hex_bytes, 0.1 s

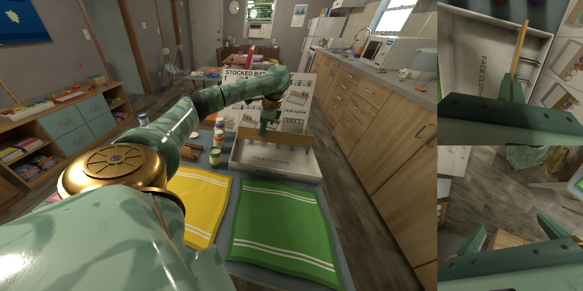R 398 195 -199, 0 100 0, -47 0 88, 110. L 177 350 537, -8 100 3, 25 -1 97, 3. Base. Head 62 38. Camera 433, 0 61 79, 100 0 0

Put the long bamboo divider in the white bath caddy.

8008008008008008000007F87F7823800800800FFF800800800800800
